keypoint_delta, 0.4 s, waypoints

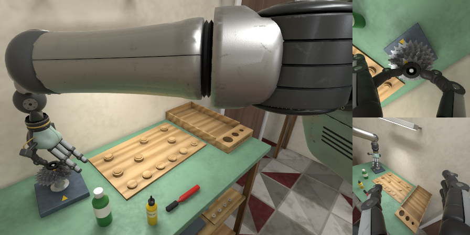R 352 66 749, -92 28 28, 19 -31 93, 126, tips 0 -75 145, 23 74 147, 0 74 147, -23 74 147. L -392 474 514, 1 100 -1, -100 1 5, 32, tips 0 26 129, 23 -97 134, 0 -24 130, -23 -97 134. Base. Camera 603, 1 49 87, 100 -2 0

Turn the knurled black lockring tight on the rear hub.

R500500500500500501500500501 L501501499517500517477501485t500491497i500501501m500514495r500502501 B500500499
